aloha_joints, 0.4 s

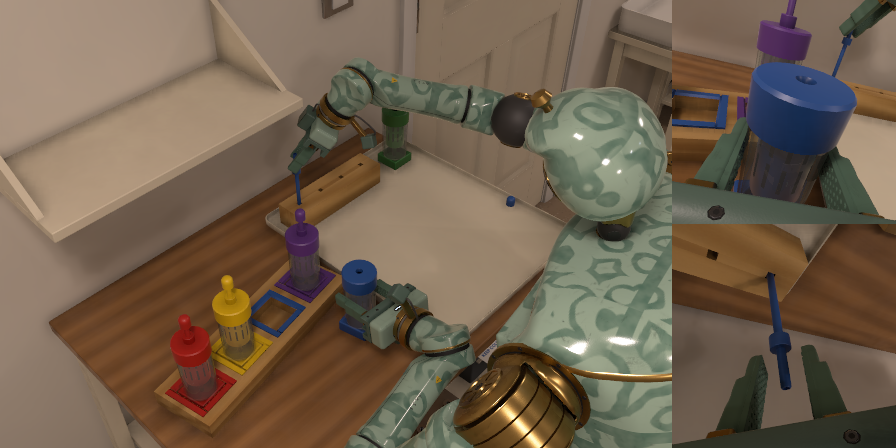R joints 91 24 -67 60 -129 78 157, 737 -148 164, 49 32 -81, -54 84 0, 30. L joints 45 21 -82 121 -12 -99 -73, 481 4 84, 97 -17 -14, -18 -98 1, 54. Torso joints 264. Base. Camera -66 707 1017, 48 -58 -66, -79 -61 -4
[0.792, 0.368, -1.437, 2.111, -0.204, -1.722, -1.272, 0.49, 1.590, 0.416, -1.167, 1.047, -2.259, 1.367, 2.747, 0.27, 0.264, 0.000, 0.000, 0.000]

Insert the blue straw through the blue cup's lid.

[0.792, 0.369, -1.437, 2.112, -0.205, -1.721, -1.272, 0.40, 1.592, 0.405, -1.166, 1.030, -2.260, 1.360, 2.744, 0.27, 0.264, 0.000, 0.000, 0.000]
